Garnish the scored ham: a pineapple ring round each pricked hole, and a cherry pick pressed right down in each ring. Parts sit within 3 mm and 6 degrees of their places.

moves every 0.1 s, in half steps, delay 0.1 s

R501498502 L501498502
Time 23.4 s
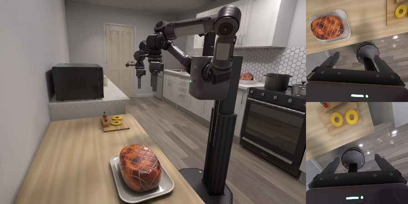C515 R476557560500600500492500600110e525476616 L502540459500600500492500600110e573465433

R501496502 L503494503
R504486502e497488497 L504486502e494486502
R504472502e497472497 L503472500e494472502
R501458502e497462497 L504460502e494460502
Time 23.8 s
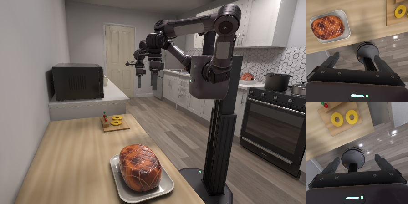C515 R476555560500600500492500600110e525474616 L502538459500600500492500600110e573464433

R503450503e499458496 L503450503e494456505
R504448502e499458496 L501448502e495454507
R501456502e498460494 L501454502e494458505
R501462502e496462495 L501460502e494460502
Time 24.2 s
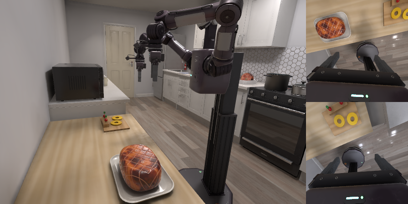C515 R476544560500600500492500600110e526465616 L502528459500600500492500600110e573455433

R503462500e497462497 L501460502e494460502
R504460502e497462497 L504460502e494460502
R503458503e497462497 L504458502e494460502
R503460503e497462497 L504458502e494460502
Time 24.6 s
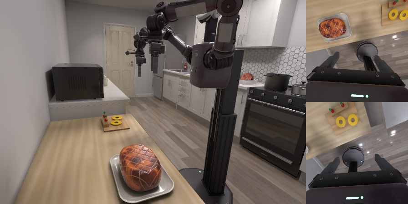C515 R476536560500600500492500600110e526456616 L502519459500600500492500600110e573446433

R504460502e496462495 L501460502e494460502
R503460500e496462495 L501460502e493460504
R501462502e496462495 L501460502e494460502
R501466502e495464497 L503464503e493462501
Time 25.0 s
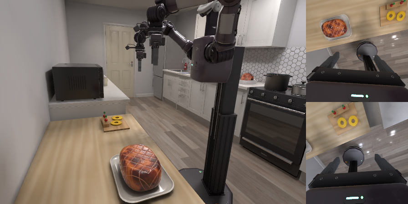C515 R476527560500600500492500600110e526447616 L502510459500600500492500600110e573437433

R503474503e493470498 L504476502e492468497
Re495484497 L504488502
hold
R503498500
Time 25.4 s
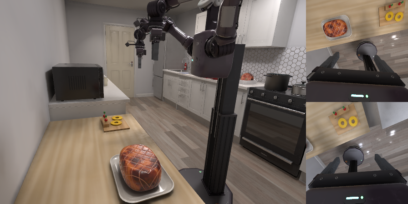C515 R476523560500600500492500600110e525440616 L502506459500600500492500600110e573430432

hold
hold
hold
B501502505
B503506515
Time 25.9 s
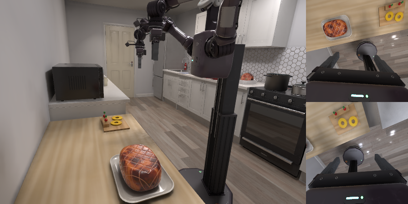C515 R476523560500600500492500600110e525441616 L502505459500600500492500600110e573430433

B506511527
B509516539
B511520549
B512523558
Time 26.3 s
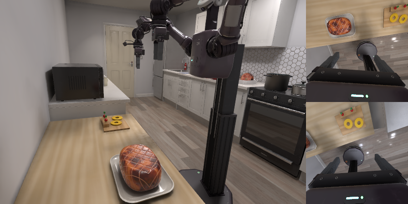C515 R473523546500600500484500599110e517441605 L506505448500600500484500599110e579430426

B513526565
B514529570
B515530573
B515530574
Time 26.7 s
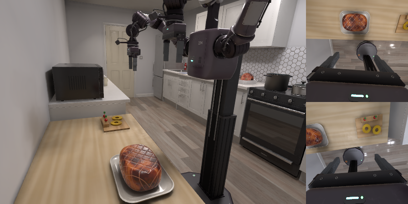C515 R469523508500600500465500594110e501441575 L521505418500600500465500594110e598430411

B514530574
B514529570
B513526565
B512523558
